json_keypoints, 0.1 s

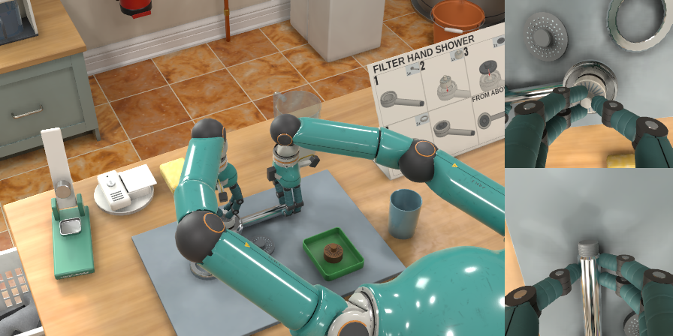R 515 189 35, 0 0 -100, -99 -11 0, 17, tips 0 -16 145, 12 18 146, -12 18 146. L 497 348 88, 0 -9 -100, 13 99 -9, 3, tips 0 11 145, 12 -9 146, -12 -9 146. Base. Camera -691 636 1351, 70 -21 -68, -31 -95 -2
{"right": {"points": [515.4, 188.6, 155.3, 533.7, 190.6, 35.3, 497.0, 186.5, 35.3], "thumb": [0.0, -16.5, 145.1], "index": [11.5, 17.5, 145.6], "middle": [-11.5, 17.6, 145.6]}, "left": {"points": [497.2, 358.9, 207.1, 498.2, 359.6, 86.6, 495.2, 337.2, 88.5], "thumb": [0.0, 10.9, 144.7], "index": [11.5, -9.3, 146.3], "middle": [-11.5, -8.5, 146.1]}, "base": [0.0, 0.0, 0.000]}

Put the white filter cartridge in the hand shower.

{"right": {"points": [515.6, 188.6, 155.0, 526.4, 189.8, 35.0, 504.2, 187.3, 35.0], "thumb": [0.0, 12.1, 130.8], "index": [11.5, -9.5, 131.6], "middle": [-11.5, -8.6, 132.8]}, "left": {"points": [497.2, 358.9, 205.1, 498.0, 358.3, 84.7, 495.4, 338.5, 86.4], "thumb": [0.0, 3.9, 141.9], "index": [11.5, -3.4, 144.2], "middle": [-11.5, -3.2, 143.9]}}
